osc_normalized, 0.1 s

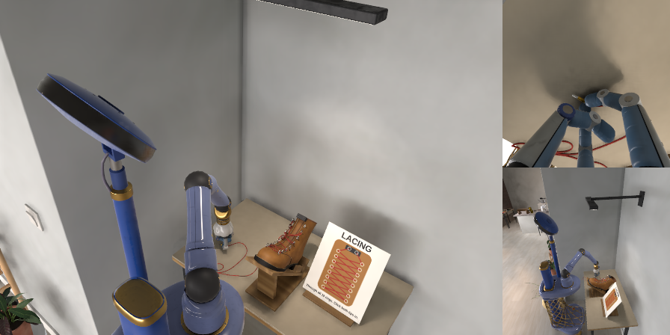R 470 281 802, 0 -1 -100, 40 -91 1, 13, tips 0 27 100, 7 2 134, -8 2 134. Base. Camera -517 -618 2174, 65 50 -57, 62 -79 2

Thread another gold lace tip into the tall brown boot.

[0.006, -0.003, 0.019, 0.000, 0.000, 0.000, 1.00, 0.000, 0.000, 0.000, 0.000, 0.000, 0.000, 0.000, 0.000, 0.000, 0.000, 0.000, 0.000]
